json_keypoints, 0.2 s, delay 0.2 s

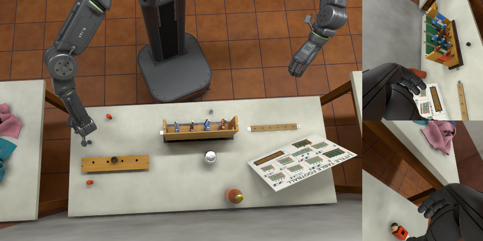R 286 -587 712, -16 13 -98, -61 -79 0, 40, tips 12 12 105, 17 66 106, 3 65 106, -10 66 102, -23 68 92. L 501 320 991, 33 9 -94, -26 97 0, 50, tips 13 -8 105, 18 -71 105, 3 -71 105, -11 -71 102, -23 -73 92. Base. Camera 707 -250 1946, -20 8 -98, 40 92 0
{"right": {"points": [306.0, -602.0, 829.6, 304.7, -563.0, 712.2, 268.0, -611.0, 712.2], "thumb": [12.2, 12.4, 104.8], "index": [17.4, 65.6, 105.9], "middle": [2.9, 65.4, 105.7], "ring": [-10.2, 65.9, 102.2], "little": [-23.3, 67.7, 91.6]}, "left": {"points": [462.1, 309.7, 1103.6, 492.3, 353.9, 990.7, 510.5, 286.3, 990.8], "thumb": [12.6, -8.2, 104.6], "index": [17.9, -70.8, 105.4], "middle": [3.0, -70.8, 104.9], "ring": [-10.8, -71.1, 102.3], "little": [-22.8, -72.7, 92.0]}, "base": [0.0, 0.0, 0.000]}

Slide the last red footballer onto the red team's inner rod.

{"right": {"points": [300.1, -595.4, 782.3, 292.7, -564.7, 664.7, 267.3, -597.3, 665.0], "thumb": [12.8, 21.7, 104.8], "index": [17.4, 54.0, 105.9], "middle": [2.9, 54.8, 105.7], "ring": [-10.2, 57.1, 102.2], "little": [-23.4, 57.1, 91.6]}, "left": {"points": [461.9, 309.8, 1103.6, 492.2, 354.2, 990.6, 510.6, 286.0, 990.8], "thumb": [12.3, -7.6, 104.8], "index": [17.9, -71.1, 105.5], "middle": [3.8, -70.3, 104.7], "little": [-22.7, -72.7, 92.0]}, "base": [0.2, 0.0, 0.000]}
